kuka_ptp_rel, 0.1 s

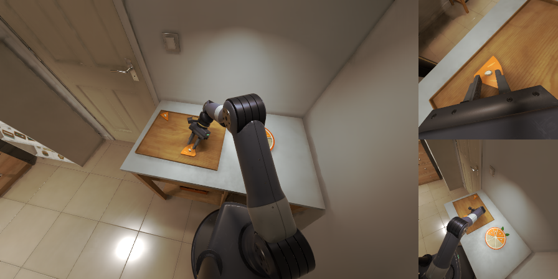R joints -40 63 60 37 80 50, 365 433 54, -60 26 -76, 40 92 0, 33. Torso joints 484. Base. Camera 8 183 699, 54 22 -81, 38 -92 0

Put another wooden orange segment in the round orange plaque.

PTP_REL {A1 -0.43, A2 0.27, A3 0.70, A4 0.31, A5 -0.99, A6 -0.31}
